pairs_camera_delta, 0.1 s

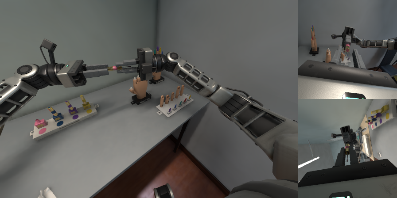R -108 -116 365, -96 18 -21, 0 76 65, 14. L -157 -106 355, 96 -18 21, 27 63 -73, 34. Base. Head -16 41. Camera 401, 0 -76 -65

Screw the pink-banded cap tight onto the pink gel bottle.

R: position x=+0 y=+0 z=+0 grip=-13 | L: position x=+16 y=-3 z=+3 rotation rx=+0.1 ry=+0.0 rz=+0.0 | head pan=+0.1 tilt=+0.0
